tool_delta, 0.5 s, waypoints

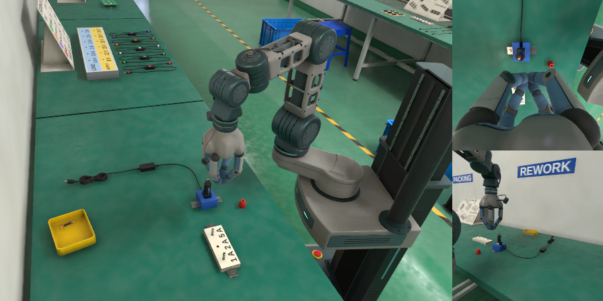R 40 616 735, 0 100 0, 92 0 -39, 0, tips 0 -8 159, 10 0 158, 0 11 158, -9 0 158. Base. Camera 1543, 5 58 81, 100 -9 0

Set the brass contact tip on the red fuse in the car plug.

R511460514500500500499t500507496i493501496m500489494r508501495 B500500500
